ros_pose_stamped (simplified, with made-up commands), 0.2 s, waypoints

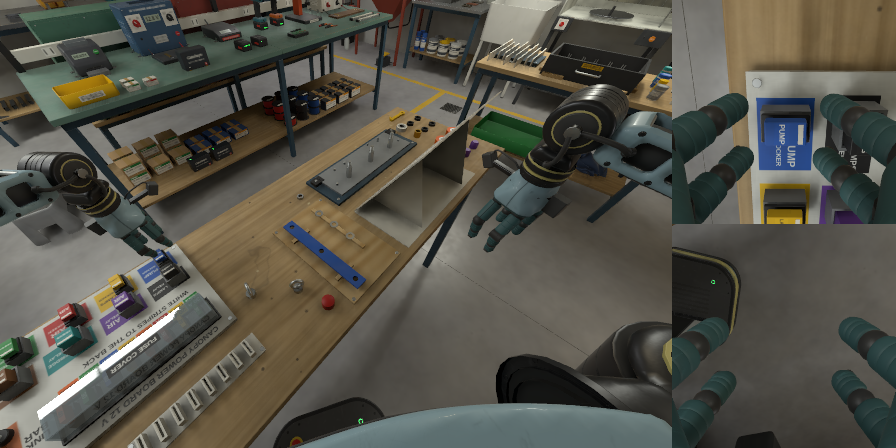R 331 -398 1068, 0 0 -100, 24 -97 0, 62, tips 19 -39 131, 19 39 131, -19 39 131, -19 -39 131. L 577 289 968, 8 -12 -99, -86 -51 -1, 40, tips 19 28 131, 19 -28 131, -19 -27 131, -19 27 131. Base. Head -16 50. Camera 127 -22 1448, 61 -18 -77, -28 -96 0
right_pose: {position: {x: 0.3310, y: -0.3976, z: 1.0677}, orientation: {x: 0.993, y: 0.121, z: 0.002, w: 0.000}}
right_gripper: {position: 0.0622}
right_thumb: {thumb_x: 0.0190, thumb_y: -0.0391, thumb_z: 0.1308}
right_index: {index_x: 0.0186, index_y: 0.0393, index_z: 0.1311}
right_middle: {middle_x: -0.0186, middle_y: 0.0388, middle_z: 0.1312}
right_ring: {ring_x: -0.0186, ring_y: -0.0392, ring_z: 0.1312}
left_pose: {position: {x: 0.5774, y: 0.2886, z: 0.9678}, orientation: {x: 0.867, y: -0.492, z: 0.064, w: 0.033}}
left_gripper: {position: 0.0404}
left_thumb: {thumb_x: 0.0186, thumb_y: 0.0283, thumb_z: 0.1314}
left_index: {index_x: 0.0186, index_y: -0.0282, index_z: 0.1310}
left_middle: {middle_x: -0.0186, middle_y: -0.0273, middle_z: 0.1309}
left_ring: {ring_x: -0.0186, ring_y: 0.0267, ring_z: 0.1306}
base: {forward: 0.0000, left: 0.0000, turn_left: 0.000}
head: {pan: -0.279, tilt: 0.877}

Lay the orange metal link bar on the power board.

right_pose: {position: {x: 0.3306, y: -0.3976, z: 1.0677}, orientation: {x: 0.993, y: 0.121, z: 0.002, w: 0.000}}
right_gripper: {position: 0.0627}
right_thumb: {thumb_x: 0.0191, thumb_y: -0.0393, thumb_z: 0.1309}
right_index: {index_x: 0.0186, index_y: 0.0397, index_z: 0.1311}
right_middle: {middle_x: -0.0186, middle_y: 0.0388, middle_z: 0.1307}
right_ring: {ring_x: -0.0186, ring_y: -0.0396, ring_z: 0.1304}
left_pose: {position: {x: 0.5772, y: 0.2885, z: 0.9695}, orientation: {x: 0.867, y: -0.493, z: 0.064, w: 0.033}}
left_gripper: {position: 0.0405}
left_thumb: {thumb_x: 0.0186, thumb_y: 0.0284, thumb_z: 0.1313}
left_index: {index_x: 0.0186, index_y: -0.0283, index_z: 0.1309}
left_middle: {middle_x: -0.0186, middle_y: -0.0277, middle_z: 0.1309}
left_ring: {ring_x: -0.0186, ring_y: 0.0283, ring_z: 0.1308}
base: {forward: -0.0001, left: 0.0000, turn_left: 0.000}
